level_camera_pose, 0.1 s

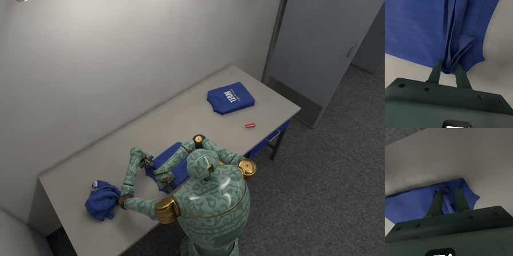R -183 1507 747, 14 99 10, -76 17 -63, 31. L -329 1510 912, 24 95 19, -73 31 -61, 32. Base. Camera 2342, -2 77 63, 100 3 0
R454877437514599510424517437031 L418877478524595519427531439032 B500500500

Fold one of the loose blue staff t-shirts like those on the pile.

R452876435511599508424514437041 L416877476524595519427530439040
